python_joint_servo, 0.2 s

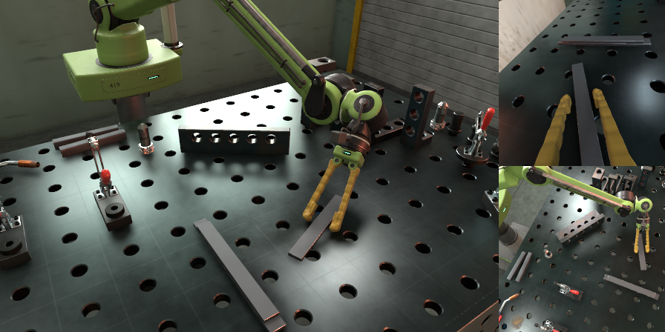R joints -18 71 122 -48 85 86, 1043 120 868, 30 -67 -67, -91 -41 0, 45. Torso joints 303. Camera 1487 -322 1419, -71 42 -56, 52 86 -1
arm.servo_j([-0.307, 1.234, 2.121, -0.834, 1.476, 1.506])
arm.gripper.move(0.045)
torso.move(0.303)

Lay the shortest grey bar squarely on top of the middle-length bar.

arm.servo_j([-0.307, 1.238, 2.120, -0.834, 1.476, 1.505])
arm.gripper.move(0.035)
